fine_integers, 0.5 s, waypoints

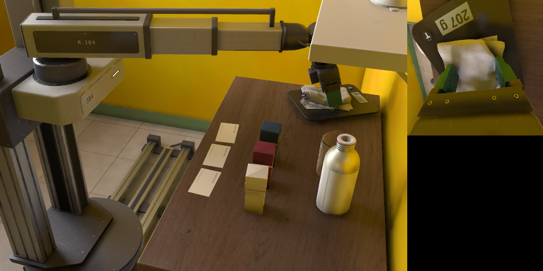R 783 212 39, 31 9 -95, 28 -96 0, 75. Base. Camera 770 -981 680, -24 79 -57, 96 30 0
78298,21237,3929,-30276,-4273,-5028,7549,0,0,0

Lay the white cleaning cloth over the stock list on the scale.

78273,21247,6701,-30278,-4282,-5079,7567,-1,-14,0
